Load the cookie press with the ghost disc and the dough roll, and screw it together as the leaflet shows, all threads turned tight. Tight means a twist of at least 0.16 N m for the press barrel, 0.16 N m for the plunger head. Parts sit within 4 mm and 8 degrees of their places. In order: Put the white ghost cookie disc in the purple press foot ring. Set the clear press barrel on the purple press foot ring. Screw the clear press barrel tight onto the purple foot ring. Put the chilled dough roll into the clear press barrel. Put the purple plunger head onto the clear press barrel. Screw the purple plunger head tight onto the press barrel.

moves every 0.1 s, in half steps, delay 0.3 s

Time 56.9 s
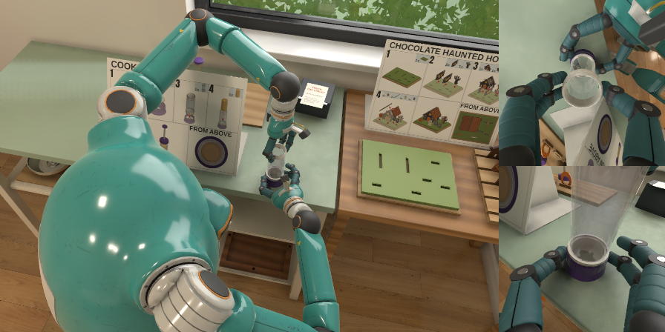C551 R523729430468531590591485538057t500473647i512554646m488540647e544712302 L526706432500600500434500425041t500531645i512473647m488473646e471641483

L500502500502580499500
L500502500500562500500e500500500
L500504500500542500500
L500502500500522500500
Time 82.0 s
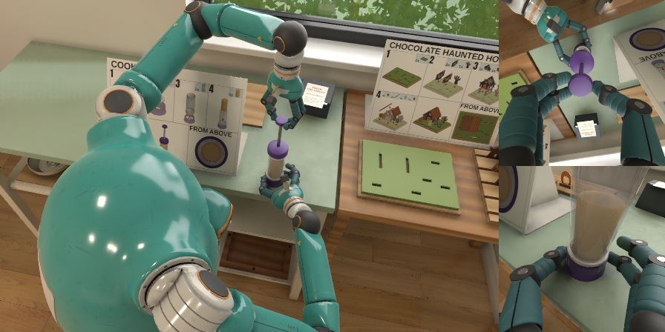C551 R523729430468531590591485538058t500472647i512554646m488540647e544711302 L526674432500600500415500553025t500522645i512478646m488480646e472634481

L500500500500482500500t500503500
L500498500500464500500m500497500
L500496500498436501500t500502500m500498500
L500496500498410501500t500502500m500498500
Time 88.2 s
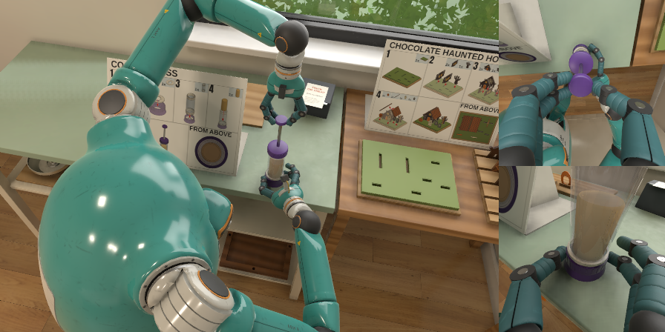C551 R523729430468531590591485538058t500472647i512554646m488540647e544711302 L527674433500600500591500459024t500521644i512480646m488480646e467620478

L500500500499610498500
L500500500499610498500
L500500500502612499500
L500500500502612499500e505514503
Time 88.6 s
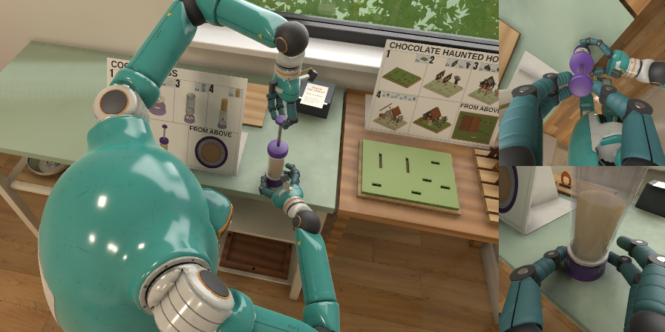C551 R523729430468531590591485538058t500472647i512554646m488540647e544711302 L527674432500600500531500405024t500521644i512480646m488480646e469624479

L500500500500610500500
L500500500500610500500
L500500500502612499500e505514503
L500500500502612499500
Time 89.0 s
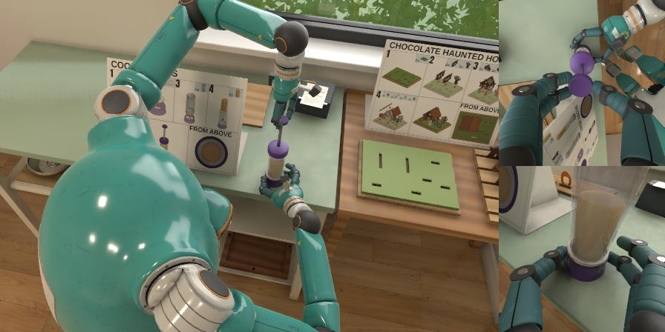C551 R523729430468531590591485538058t500472647i512554646m488540647e544711302 L527674432500600500452500412024t500521644i512480646m488480646e470628480

L500500500500612500500
L501500502500608500500
L501498502502588499500e506508498
L500498500502564499500
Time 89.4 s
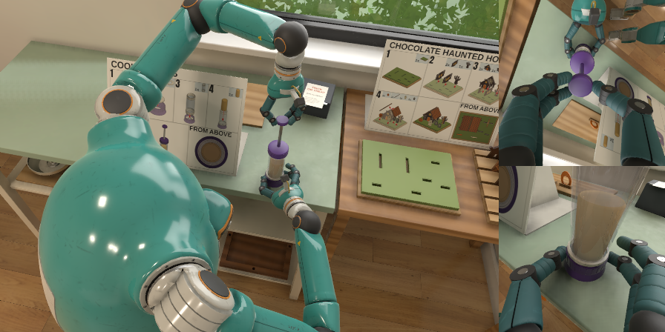C551 R523729430468531590591485538058t500472647i512554646m488540647e544711302 L527674432500600500403500476024t500521644i512480646m488480646e471631480

L499500498500536500500
L500500500
hold
hold
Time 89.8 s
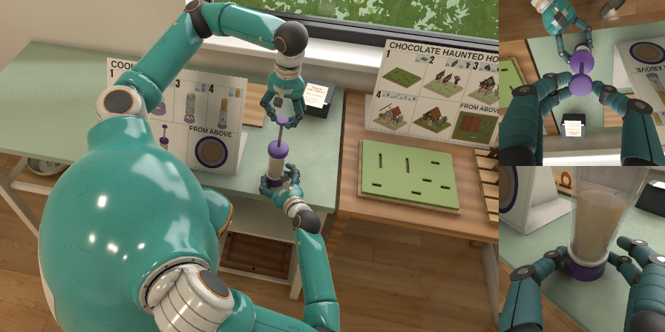C551 R523728430468531590591485538058t500472647i512554646m488540647e544711302 L527674433500600500408500540024t500521644i512480646m488480646e472634481

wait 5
Lt500486495i500511496m500511496
Lt500500499i500501500m500501500
L500498500500498500500t500501500i500499500m500499500
Lt500502500i500497500m500497500
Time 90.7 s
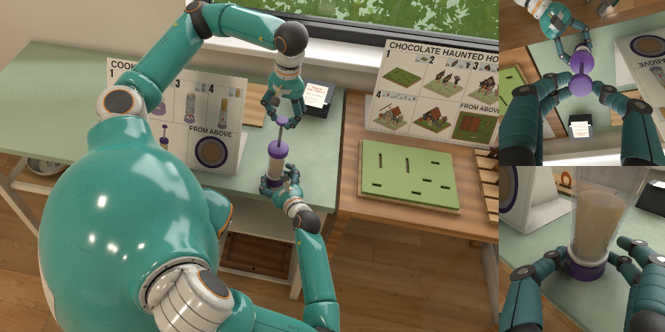C551 R523729430468531590591485538058t500472647i512554646m488540647e544711302 L527674432500600500410500544024t500521644i512480646m488480646e472634481

Lt500502500i500496500m500496500
L500498500500496500500t500503500i500496500m500496500
L500500500500484500500
L498500501500466500500m500499500
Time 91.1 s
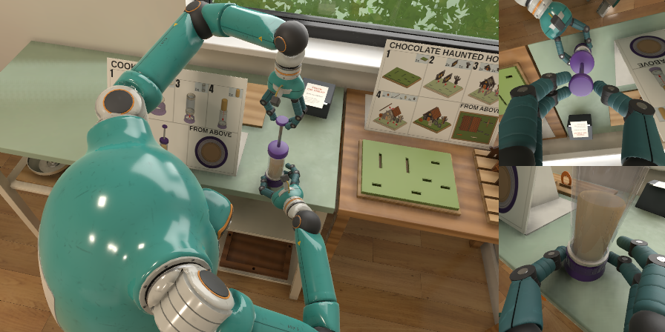C551 R523729430468531590591485538058t500472647i512554646m488540647e544711302 L527674432500600500410500544029t500524645i512477647m488477646e472634481

L497500499500434500500t500501500i500498500m500499500
L499500498500404500500t500501500m500499500e493482498
L500500500498392501500
L500500500498390501500t500501500m500499500
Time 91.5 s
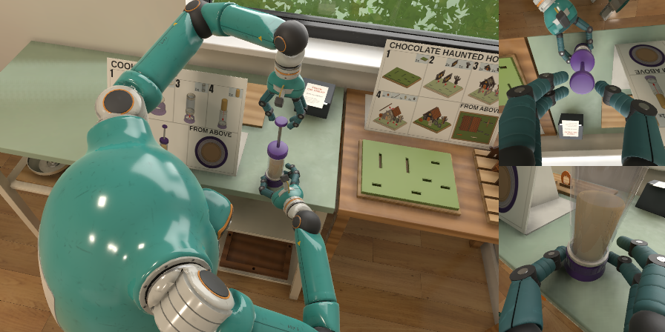C551 R523729430468531590591485538058t500472647i512554646m488540647e544711302 L527674433500600500403500526035t500527645i512474647m488474646e472634481

L500502500498388501500
L500500500498388501500e493482498
L500500500500388500500
L500498500500390500500
